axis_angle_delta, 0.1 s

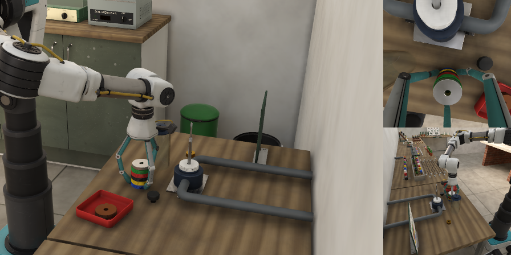R 478 -137 12, 0 0 -100, -26 -97 0, 49, tips 0 -28 199, 27 16 199, -28 16 199. Base. Camera 918 -1272 739, -23 88 -41, 96 28 5

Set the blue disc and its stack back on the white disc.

position: 0.0 0.0 0.0; gripper: 3.4; thumb: 0.0 1.7 -0.4; index: -2.3 -1.3 -0.7; middle: 2.3 -1.3 -0.7
base: 0.0 0.0 0.0
